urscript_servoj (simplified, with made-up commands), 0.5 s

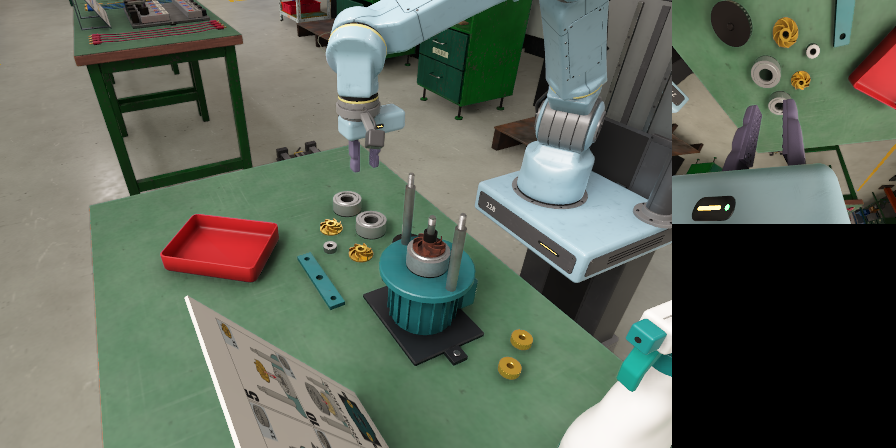R joints -29 32 -41 91 1 78 50, 582 18 998, 0 1 -100, 100 1 0, 25. Torso joints 452. Camera 901 626 1364, -33 -74 -58, -90 43 -2
servoj([-0.5042, 0.5623, -0.7152, 1.5826, 0.0140, 1.3608, 0.8790])
rq_move(166)
set_torso([0.452])

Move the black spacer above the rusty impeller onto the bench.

servoj([-0.6517, 0.5484, -0.7074, 1.3810, -0.1159, 1.6076, 1.0204])
